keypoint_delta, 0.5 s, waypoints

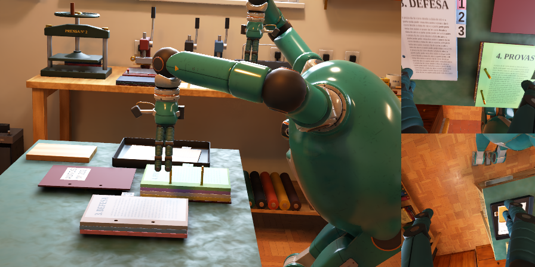R 189 257 1961, 0 100 0, -21 0 -98, 126, tips 0 -75 146, 12 74 147, -12 74 147. L -65 415 1343, 1 100 1, 0 -1 100, 126, tips 0 98 129, 12 -98 132, -12 -98 132. Base. Camera 538, 1 25 97, 100 -5 0

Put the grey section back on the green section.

R500500500 L464525397515500496497497497t500500499i500501501m500500500 B500500500
